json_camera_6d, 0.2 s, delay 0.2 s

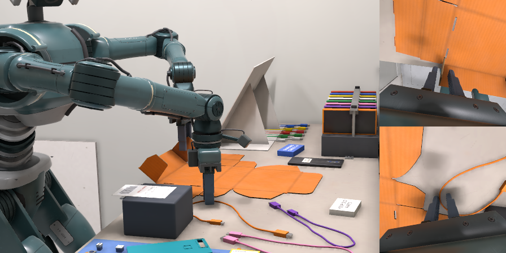R 43 163 1365, 3 98 17, 8 17 -98, 18. L -13 54 1713, 4 98 18, -37 18 -91, 26. Base. Camera 432, -3 -98 -19
{"right": {"position": [0.043, 0.163, 1.365], "rotation": [0.996, -0.042, 0.077, 0.083, 0.168, -0.982], "gripper": 0.018}, "left": {"position": [-0.013, 0.054, 1.713], "rotation": [0.930, 0.033, -0.366, -0.365, 0.183, -0.913], "gripper": 0.026}, "base": [0.000, 0.000, 0.000]}

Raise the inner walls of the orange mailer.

{"right": {"position": [0.036, 0.143, 1.364], "rotation": [0.997, -0.039, 0.060, 0.066, 0.169, -0.983], "gripper": 0.018}, "left": {"position": [0.014, 0.051, 1.708], "rotation": [0.930, 0.033, -0.366, -0.366, 0.171, -0.915], "gripper": 0.026}, "base": [0.000, 0.000, 0.000]}
